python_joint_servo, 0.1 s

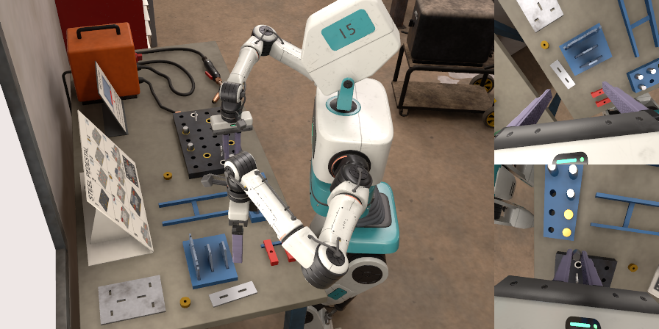R joints 108 26 -99 106 -74 84 -30, 402 -67 99, -1 1 -100, 95 32 0, 23. L joints 105 78 -78 120 107 -111 46, 337 355 178, 0 0 -100, 0 -100 0, 128. Torso joints 311. Base. Camera 258 1327 1308, 5 -75 -66, -100 -8 2
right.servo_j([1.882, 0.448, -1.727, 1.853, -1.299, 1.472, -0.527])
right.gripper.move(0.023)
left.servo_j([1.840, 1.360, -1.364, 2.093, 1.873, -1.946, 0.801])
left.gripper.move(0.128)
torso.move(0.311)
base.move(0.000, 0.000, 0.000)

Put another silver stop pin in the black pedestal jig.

right.servo_j([1.863, 0.503, -1.737, 1.755, -1.322, 1.501, -0.674])
right.gripper.move(0.010)
left.servo_j([1.840, 1.359, -1.364, 2.093, 1.873, -1.947, 0.801])
